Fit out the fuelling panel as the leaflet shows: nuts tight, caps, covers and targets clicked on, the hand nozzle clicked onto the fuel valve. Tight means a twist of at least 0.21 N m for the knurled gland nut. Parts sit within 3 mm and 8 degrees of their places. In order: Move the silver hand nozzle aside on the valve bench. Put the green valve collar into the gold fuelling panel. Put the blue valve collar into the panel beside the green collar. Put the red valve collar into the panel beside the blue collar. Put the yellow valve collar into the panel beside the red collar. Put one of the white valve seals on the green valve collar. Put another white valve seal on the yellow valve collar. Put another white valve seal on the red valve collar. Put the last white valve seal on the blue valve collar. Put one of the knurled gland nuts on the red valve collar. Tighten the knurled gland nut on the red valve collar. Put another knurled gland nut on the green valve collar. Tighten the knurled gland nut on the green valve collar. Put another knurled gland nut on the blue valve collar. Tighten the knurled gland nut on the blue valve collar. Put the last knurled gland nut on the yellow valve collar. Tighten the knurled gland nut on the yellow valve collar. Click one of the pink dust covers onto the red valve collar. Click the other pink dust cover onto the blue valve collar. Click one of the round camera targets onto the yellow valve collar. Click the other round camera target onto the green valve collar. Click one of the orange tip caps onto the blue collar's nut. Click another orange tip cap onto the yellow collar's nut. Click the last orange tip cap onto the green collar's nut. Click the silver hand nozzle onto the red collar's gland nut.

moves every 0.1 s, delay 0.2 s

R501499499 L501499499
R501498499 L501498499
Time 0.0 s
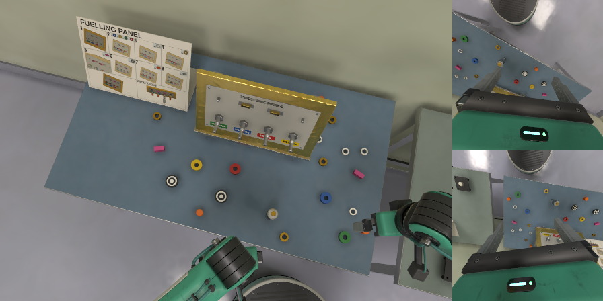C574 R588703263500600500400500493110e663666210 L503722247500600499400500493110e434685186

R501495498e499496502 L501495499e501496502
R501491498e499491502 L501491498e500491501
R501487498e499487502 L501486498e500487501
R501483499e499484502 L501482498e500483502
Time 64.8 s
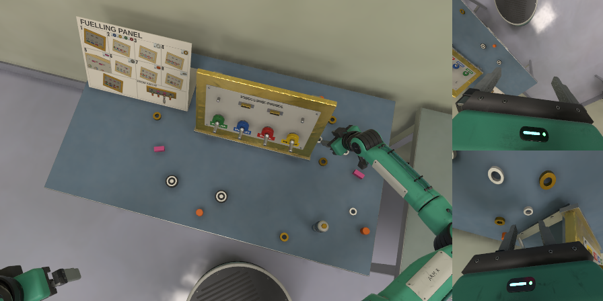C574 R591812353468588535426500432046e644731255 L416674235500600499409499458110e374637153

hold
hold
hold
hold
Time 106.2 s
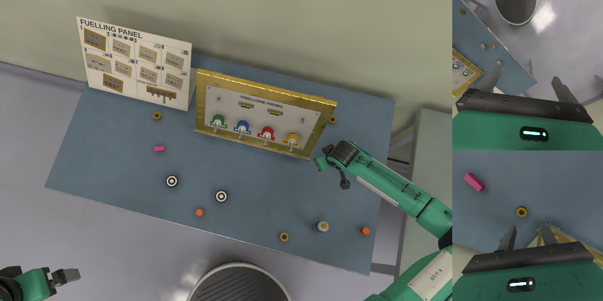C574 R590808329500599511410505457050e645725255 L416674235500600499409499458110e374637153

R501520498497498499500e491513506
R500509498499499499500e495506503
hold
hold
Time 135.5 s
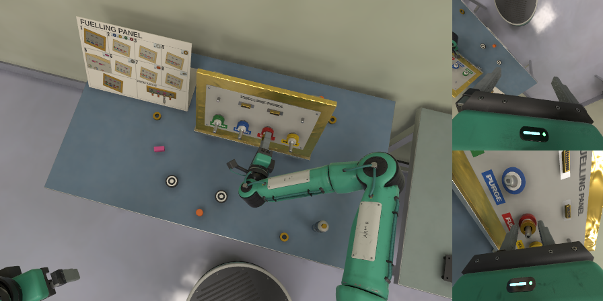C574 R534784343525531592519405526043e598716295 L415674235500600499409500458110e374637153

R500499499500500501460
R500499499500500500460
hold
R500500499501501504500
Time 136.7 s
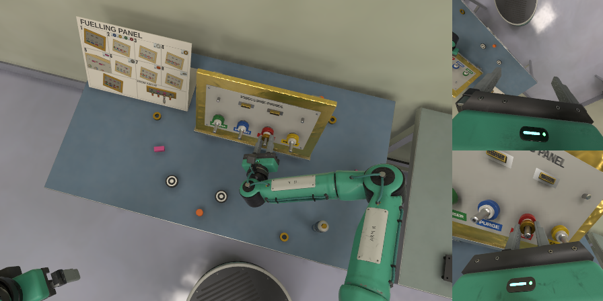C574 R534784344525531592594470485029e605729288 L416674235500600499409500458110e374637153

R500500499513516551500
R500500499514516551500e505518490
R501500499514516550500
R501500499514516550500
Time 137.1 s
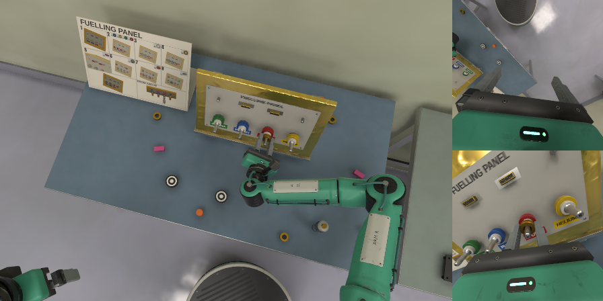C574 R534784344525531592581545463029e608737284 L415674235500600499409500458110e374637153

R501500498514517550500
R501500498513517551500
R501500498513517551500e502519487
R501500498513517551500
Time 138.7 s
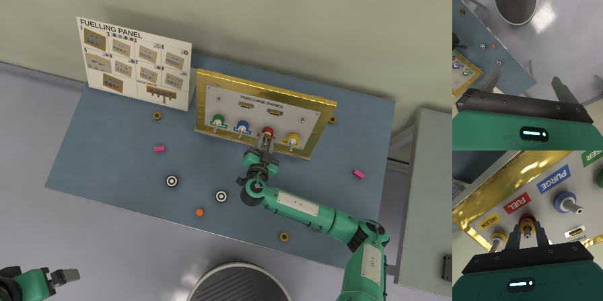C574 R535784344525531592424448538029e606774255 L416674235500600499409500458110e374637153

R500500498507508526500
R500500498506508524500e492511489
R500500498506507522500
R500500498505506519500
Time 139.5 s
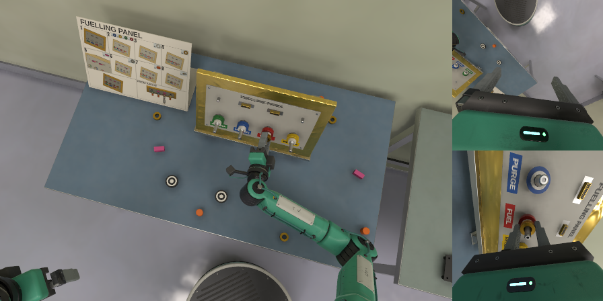C574 R535784344524530592472411537031e601782246 L415674235500600499409500458110e374637153

hold
hold
hold
R500498497
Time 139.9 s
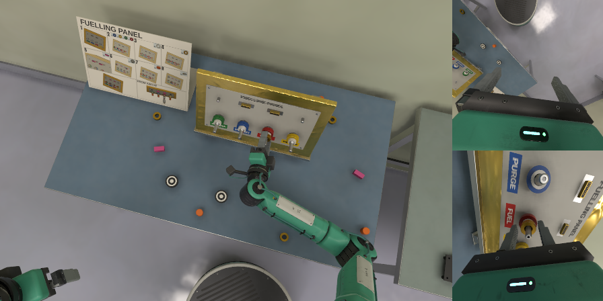C574 R535784344525531592473411537044e600782246 L416674235500600499409500458110e374637153

R497494486499500500500
R494492473497499500500
R495494462492498499500e503503492
R499499456487498497500e505502492
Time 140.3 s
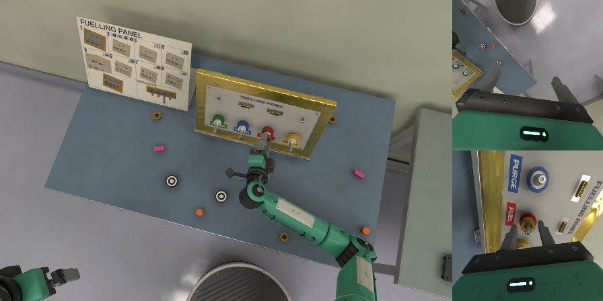C574 R533783339524533591473412539044e600783244 L415674235500600499409500458110e374637153

R505506459484497496500e508501492
R509512465482496496503e510500491
R511515467482496497500e512499491
R511515467482496497500e512498491
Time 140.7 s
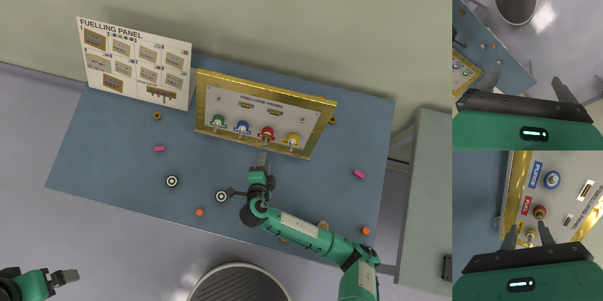C574 R534785322522551583466424555047e604783240 L415674235500600499409500458110e374637153

R511515466482495497500e512498491
R511515466482494498503e513497490
R511515465482494498500e513497489
R511514465482494498500e513497489
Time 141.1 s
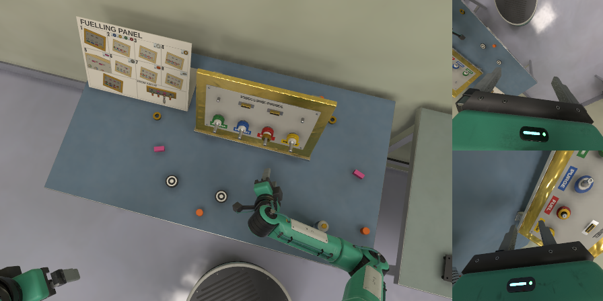C574 R539792307518570569459442570050e610782235 L415674235500600499409500458110e374637153

R511514465482494499500e513497489
R511514465482493500500e514496488
R511514464482493500500e515495487
R511514464483493500500e515494487
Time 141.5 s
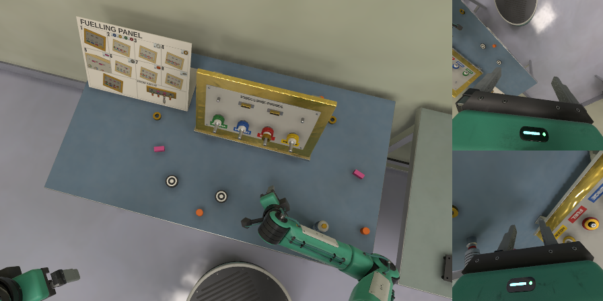C574 R543798293513586550451462578050e617781230 L415674235500600499409500458110e374637153

R511514464483492501500e516493487
R511513463483492501500
R511512463483492502500
R510514463483492502500
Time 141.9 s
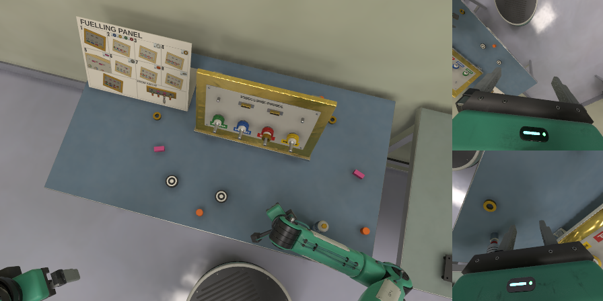C574 R547804277508596528441481579050e624777223 L415674235500600499409500458110e374637154

R510518465483491503500
R509522469485492503500
R506525480489495502500
R502524492494497501500e503498496
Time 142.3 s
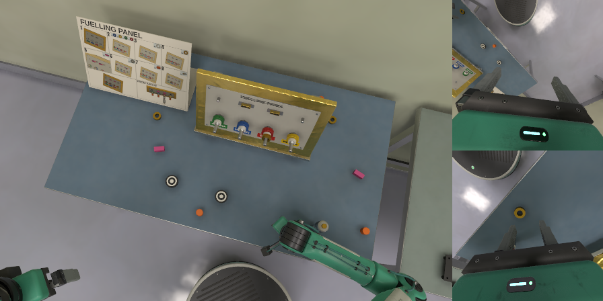C574 R551812263501600505432497573050e631774216 L416674235500600499409500458110e374637154

R500515498
hold
R500500499
hold
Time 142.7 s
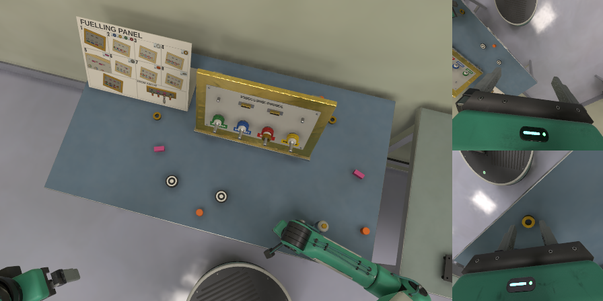C574 R552819261500600500430500572050e632773215 L415674235500600499409500458110e374637154

R501500499
R501505500
R501512501
R501515500
R500515499500500501500
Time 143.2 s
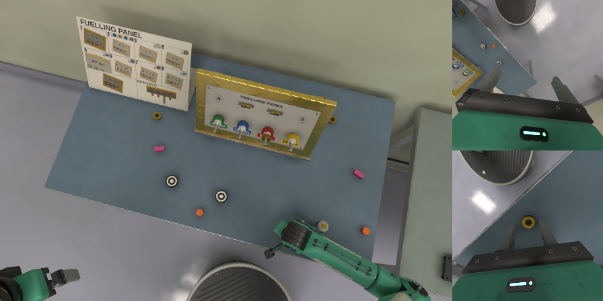C574 R552821261500600500430500572050e631773214 L416674235500600499409500458110e374637154

R500512499
R500508500
R501504500
hold
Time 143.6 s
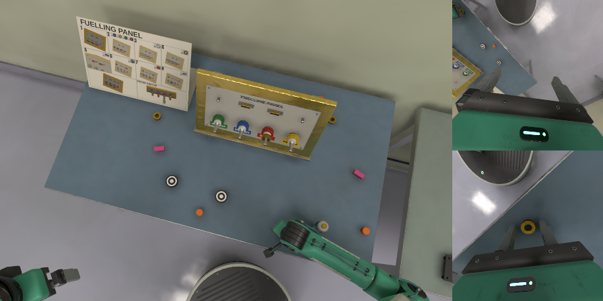C574 R552827261500600500430500572050e631774212 L416674235500600499409500458110e374637154

hold
R500499499500500500460
R500499499500500500460
R500499499500500500462
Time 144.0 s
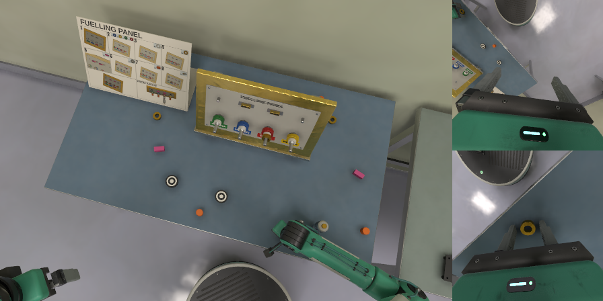C574 R552827262500600500430500572048e631774212 L416674235500600499409500458110e374637154

hold
hold
hold
R500485500502499500500
R499472503504498499500
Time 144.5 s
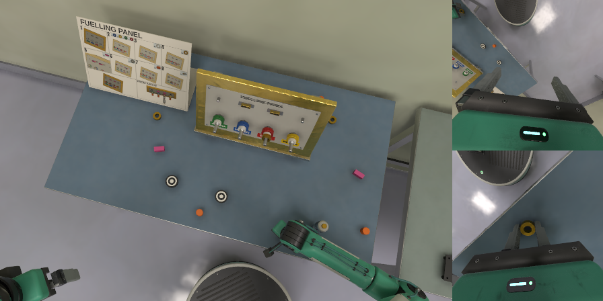C574 R552827261500600500430500572031e631774212 L416674235500600499409500458110e374637154

R491471515508495498500
R481479529512491497500
R475486540514489497500
R473489545514489497500e476508537
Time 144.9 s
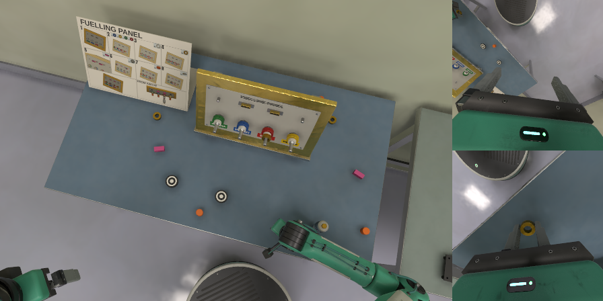C574 R548817268502599511425494566031e628775219 L416674235500600499409499458110e374637154

R474487546515489496500
R476482546516489496500
R479477545516491497500
R481472545516492496500
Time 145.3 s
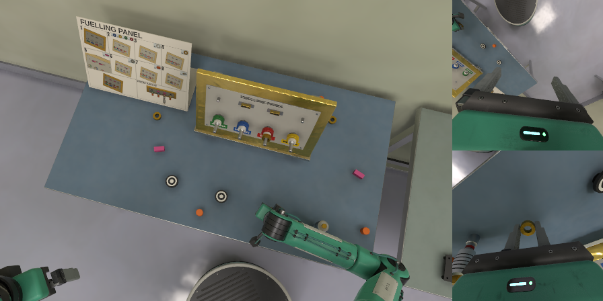C574 R537811288505594533415487550031e618778234 L415674235500600499409499458110e374637154

R484468544516493496500e483494532
R485466542515494495500e485491532
R483465540516494494500
R479465538517495494500
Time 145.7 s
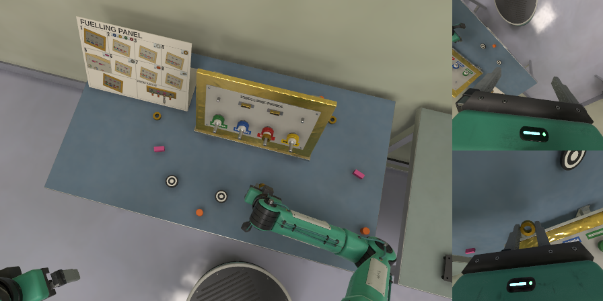C574 R529798307506584554409483538031e611776248 L415674235500600499409500458110e374637153

R473468534517496494500
R467471530517497493500
R462476525517499492500e458498526
R458480522517500491500
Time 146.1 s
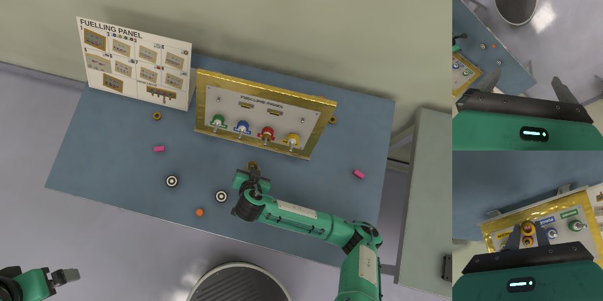C574 R518785323510567573405484528031e598775259 L416674235500600499409499458110e374637153

R454484518516500491500
R452487514516500490500
R453491515515501490500e449495515
R459495518514501491500e454492513
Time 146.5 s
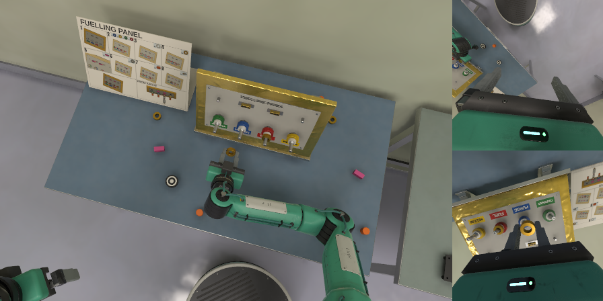C574 R499778331519546587404492526031e577774267 L415674235500600499409499458110e374637153

R479500522510501494500e474493509
R498505522505500497500
R506505514501499499500
hold
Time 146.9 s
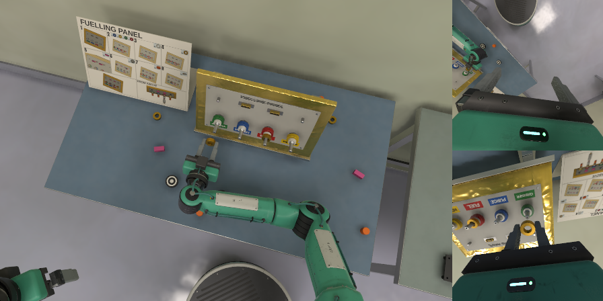C574 R488778340525530592404498527031e565771272 L415674235500600499409500458110e374637153

hold
hold
R502504506
R504508512
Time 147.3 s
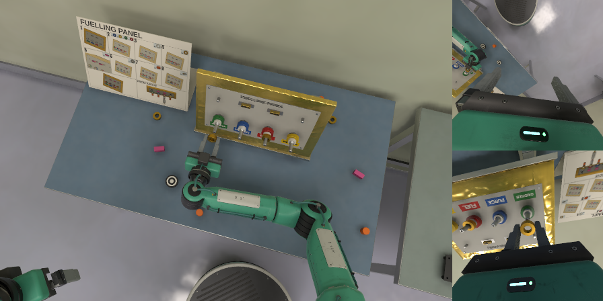C574 R488778342524530592403498526031e566771272 L415674235500600499409500458110e374637153

R506507515
R506505515
R506506518
R507507521
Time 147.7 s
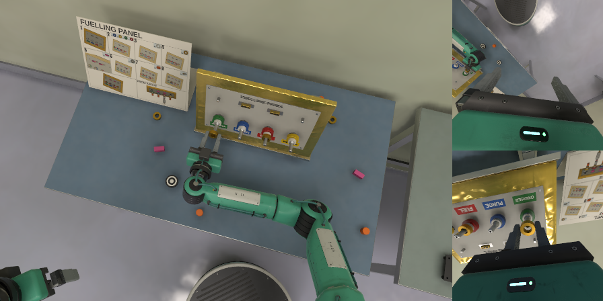C574 R490781348524531592404498526031e566771272 L415674235500600499409500458110e374637153

R506505517
R504502510
R502500504
R502500503
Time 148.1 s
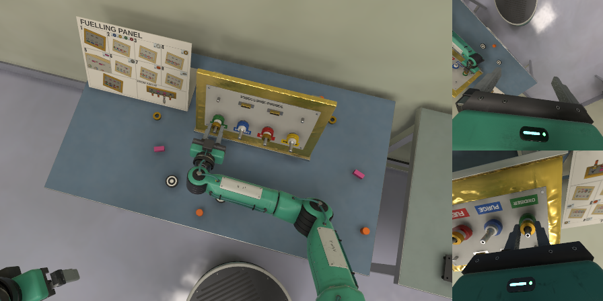C574 R492784354525531592404498527031e567770273 L415674235500600499409500458110e374637153

hold
hold
R501500503504505517500e498503496
R501500502509511534500
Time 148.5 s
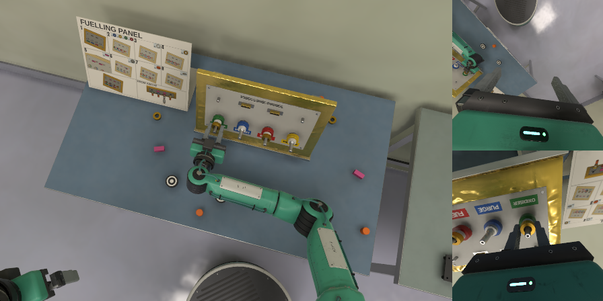C574 R492784354525531592404498526031e566770273 L415674235500600499409500458110e374637153

R501500502511513540500
R501500501511513541500
R501500501511513541500e492513485
R501500501511513542500
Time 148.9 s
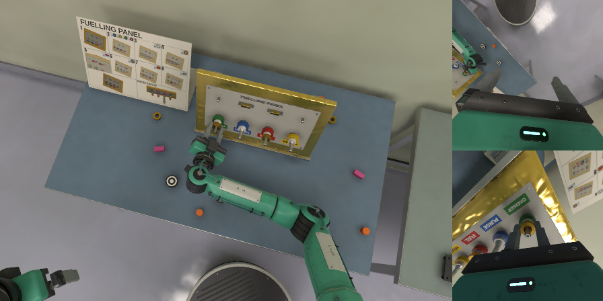C574 R492784355524531592425446538031e564775267 L415674235500600499409500458110e374637153

R502500501511513542500
R502500500510513539500
R502500500506508524500
R502501500502503509500
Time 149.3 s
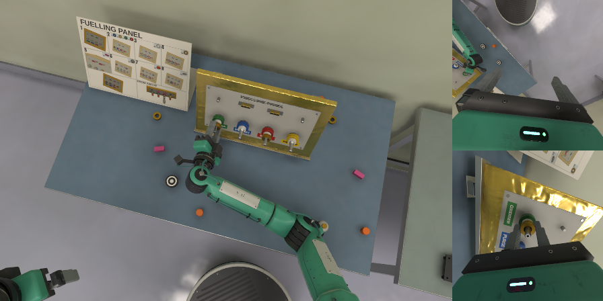C574 R492784355524531592476410536031e559781260 L415674235500600499409500458110e374637153

hold
hold
R502501500500500500513
Re501498503
hold
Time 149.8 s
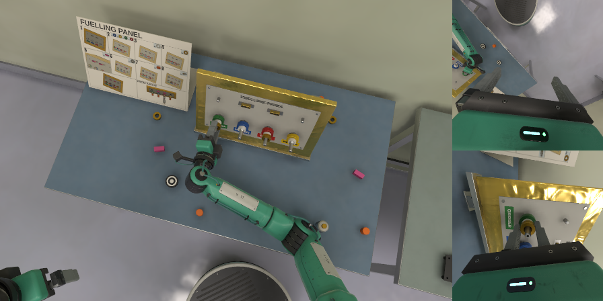C574 R492784355524530592484408535031e559782259 L415674235500600499409500458110e374637153

hold
R501498498497497490500
R501498498492490471500
R501498499489485457500e510485521
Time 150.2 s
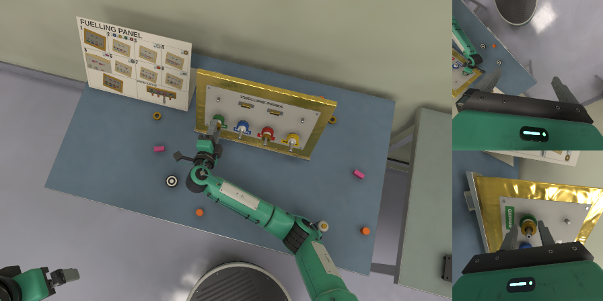C574 R492784355524531592483408535044e560781260 L415674235500600499409500458110e374637153

R501500499487484452500
R501499499487484451500
R501499499487484452500e508481521
R502499499487484452500
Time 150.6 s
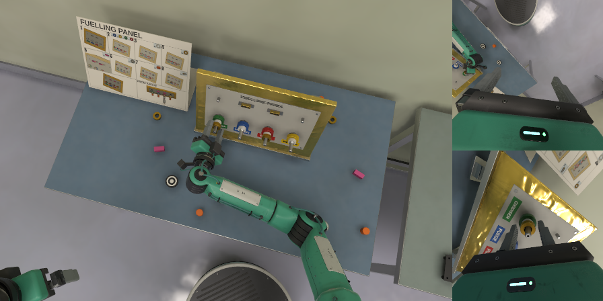C574 R492784354524531592426444538044e564775268 L415674235500600499409500458110e374637153

R502499500487484452500
R501499499487484452500e504478520
R501499500487484452500
R501499500487484451500
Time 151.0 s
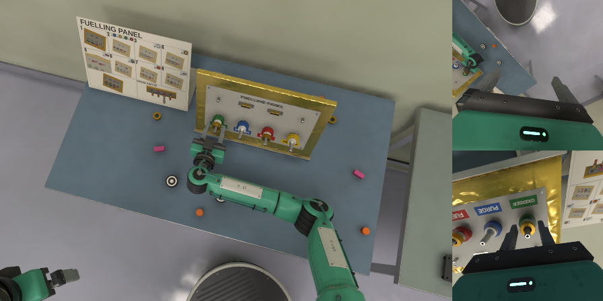C574 R492784354524531592403515520044e568766276 L415674235500600499409500458110e374637153

R502499499487484452500
R502498499487484452500e500476518
R502498500487484452500
R501499500487484452500
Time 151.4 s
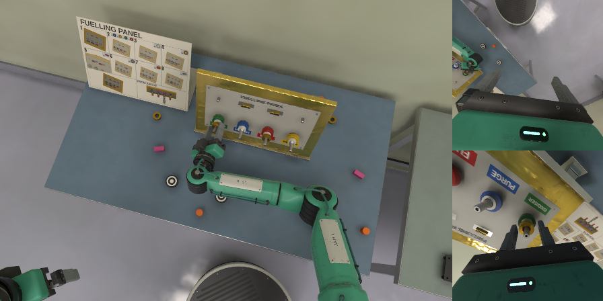C574 R492784354524531592437577490044e569756284 L415674235500600499409500458110e374637153

R501500499487484451500
R501499499487484451500e494475514
R501498500487485452500
R501498500487485452500
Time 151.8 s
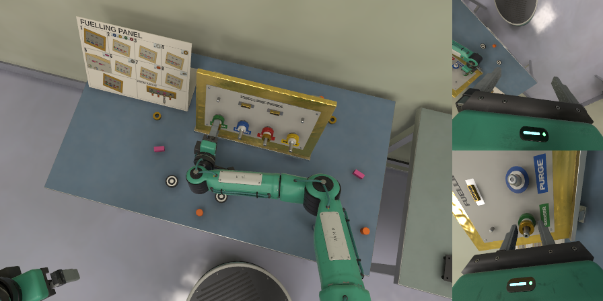C574 R492784354524531592508594466044e568746290 L415674235500600499409500458110e374637153

R501499499487484452500
R501499499487484452500e491474511
R501499499487484452500
R501498500487484452500
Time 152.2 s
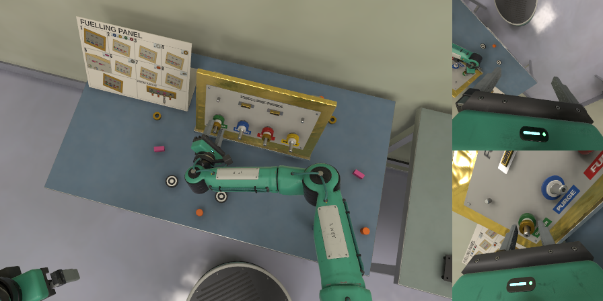C574 R492784354524531592574555462044e566736295 L415674235500600499409500458110e374637153

R501498499487484452500
R501499499487484452500
R501499499487484451500e484474506
R501499500487485451500
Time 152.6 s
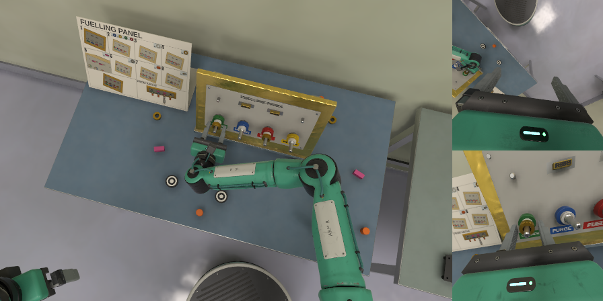C574 R492784354524531592597485480044e562725298 L415674235500600499409500458110e374637153

R501498500487485452500
R500499499487484452500
R501498499487484452500
R501498499487485451500e486484500
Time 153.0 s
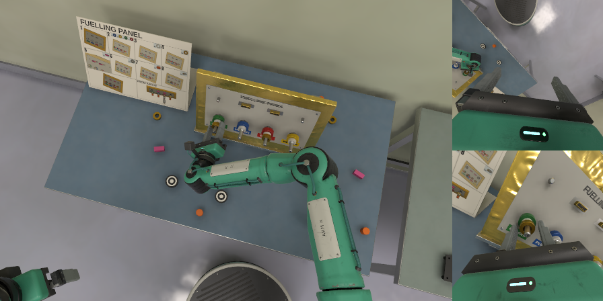C574 R492784354524530592563423509044e555714300 L415674235500600499409500458110e374637153

R501498499487485452500
R501500499489488463500
R501499500495494482500
R501499499
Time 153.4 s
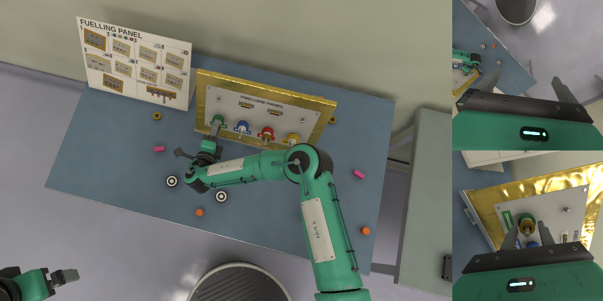C574 R491784354524530592494406533044e549707300 L415674235500600499409500458110e374636153

hold
hold
hold
R500501499
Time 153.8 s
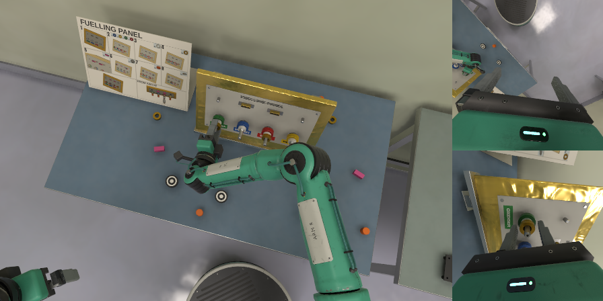C574 R491784354524531592484408535044e549706300 L415674235500600499409500458110e374636153

R498502499500500500460
R498501499500500500460
R500499499500500500464
hold
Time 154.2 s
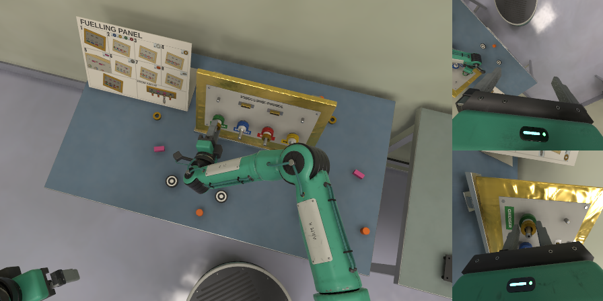C574 R491784354524530592485407535031e548707300 L415674235500600499409500458110e374636153

R501501498500501503500
R501501499505507520500
R502501499510512539500
R502502499512515548500
R502502499512516549500
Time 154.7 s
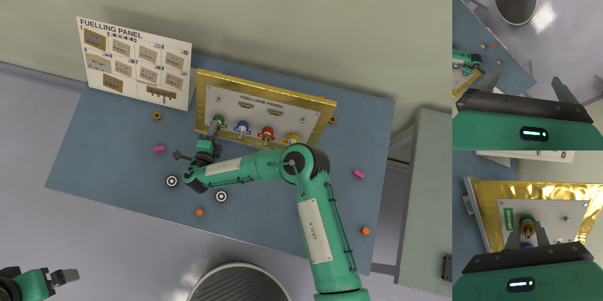C574 R491784354525530592505405530031e551711300 L415674235500600499409500458110e374636153

R502502499512516549500
R501503498512516549500
R501503498512516549500
R501504498512515550500
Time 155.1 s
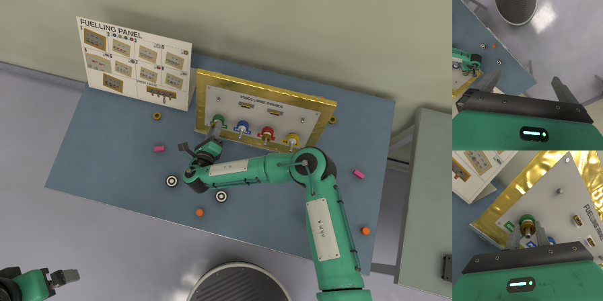C574 R491784355525530592572430504031e559721299 L415674235500600499409500458110e374636153

R501504498512515550500
R500504497512516550500
R500504497512516549500
R499504497512515550500
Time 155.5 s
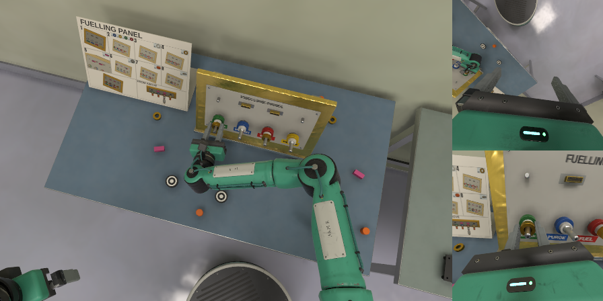C574 R491783355525530592597497475031e564733296 L416674235500600499409500458110e374636153

R499504497512515550500e506525490
R499503498512515550500
R499502498512516549500
R500501498513516549500
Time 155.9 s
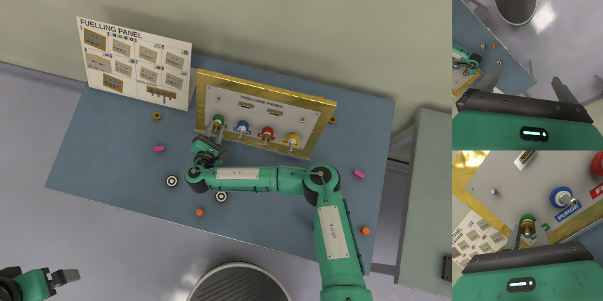C574 R491784355524530592565565461030e567743292 L416674235500600499409500458110e374637153

R500501497513516550500
R500501497513515550500e501523486
R500501497513515549500
R500501497513516549500
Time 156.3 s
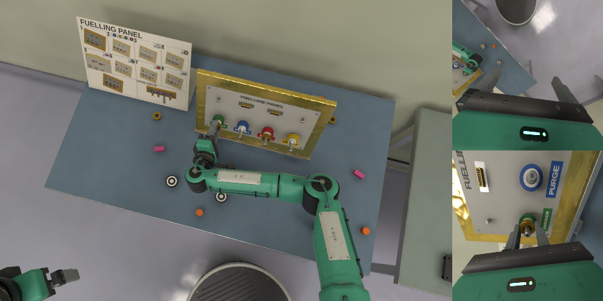C574 R491784355525531592495595470029e569754286 L415674235500600499409500458110e374637153

R500502497513516550500
R500502497513516550500e496522483
R500502497512516549500
R500502497512516549500
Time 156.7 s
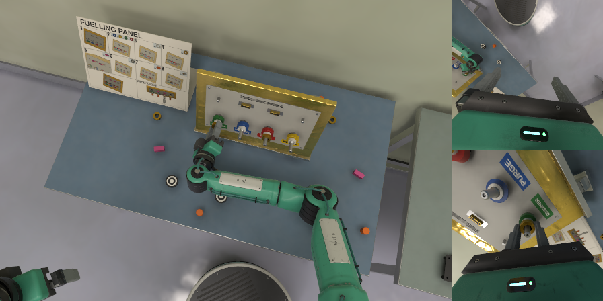C574 R492784355524530592428569496029e568763279 L415674235500600499409500458110e374637153

R499502497512516549500
R499502497512516550500e491520480
R499502497512516550500
R499502497513515550500
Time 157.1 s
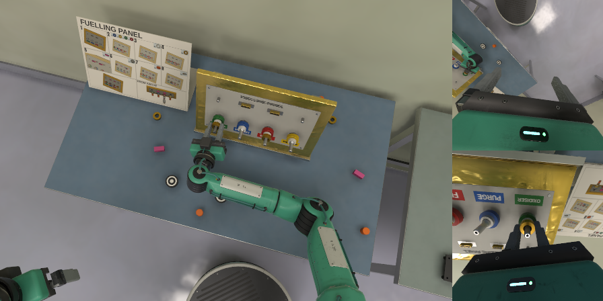C574 R492783355525530592403503525029e565772271 L416674235500600499409500458110e374637153

R498501497513515549500e489517479
R498501497512515550500
R498501497512515550500
R498501497512515546500e486513481
